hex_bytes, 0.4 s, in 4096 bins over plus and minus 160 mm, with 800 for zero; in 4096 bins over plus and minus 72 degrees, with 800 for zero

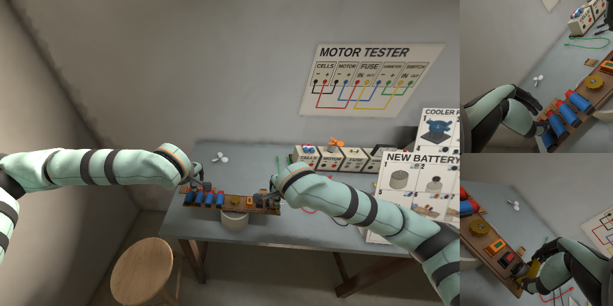R 132 430 305, 1 100 0, 10 0 99, 36, tips 13 15 104, 18 63 105, 3 63 105. L -102 404 329, 0 100 0, -12 0 -99, 22, tips 13 -22 104, 17 -56 106, 4 -56 105. Base. Camera 1396, -1 64 77, 100 1 0

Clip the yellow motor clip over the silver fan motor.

7FF800817800800800BBF800800800800800800800800800800800800800800800BAC800800800800800800800800800800800800
